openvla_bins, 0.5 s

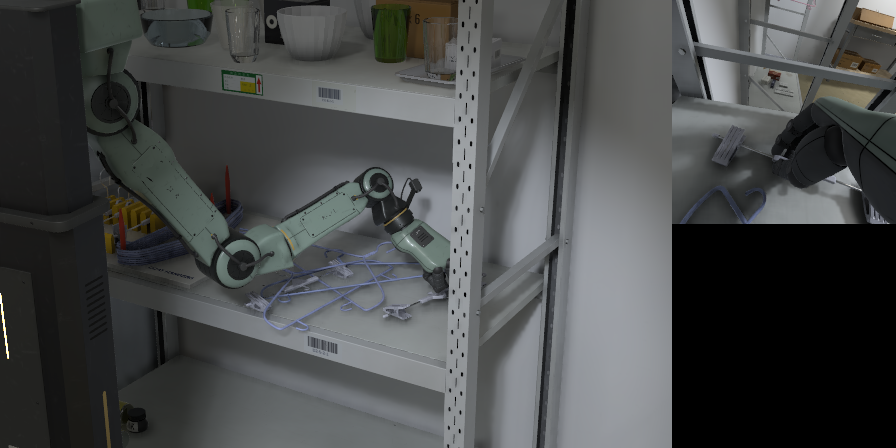R 230 130 2180, 28 78 56, 65 28 -71, 3, tips 19 45 148, 31 67 150, 7 67 150, -14 52 68. Base. Camera 901, -1 -94 -35

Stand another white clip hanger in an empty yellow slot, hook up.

128 130 129 128 128 128 0 127 120 132 128 132 130 128 132 130 128 128 128 128 128 128
